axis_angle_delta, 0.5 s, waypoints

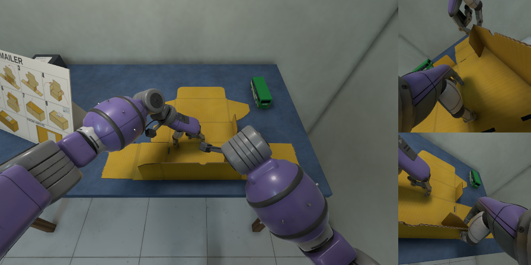R 413 -120 85, -8 -2 -100, 90 -43 -6, 2, tips 12 33 122, 17 57 122, 7 44 65, -10 42 58. L 530 33 17, 1 0 -100, -10 99 0, 50, tips 16 -3 124, 15 -91 125, 6 -44 74, -10 -40 66. Base. Head 0 52. Camera 134 -1 583, 62 0 -79, 0 -100 0

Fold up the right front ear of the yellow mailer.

right position: -0.3 1.8 -0.3; rotation: 0.10 -0.01 0.99 11.7; gripper: 0.0; thumb: 0.8 2.7 -0.9; index: 0.4 -2.3 -0.9; middle: 0.0 0.1 -0.2; ring: 0.0 0.0 -0.1
left position: -0.3 0.3 -1.2; rotation: 0.43 0.90 -0.01 0.5; gripper: 5.3; thumb: 0.1 0.1 0.1; index: 0.0 -0.2 0.0; middle: 0.0 0.0 -0.1; ring: 0.0 0.1 0.0
base: 0.0 0.0 0.0
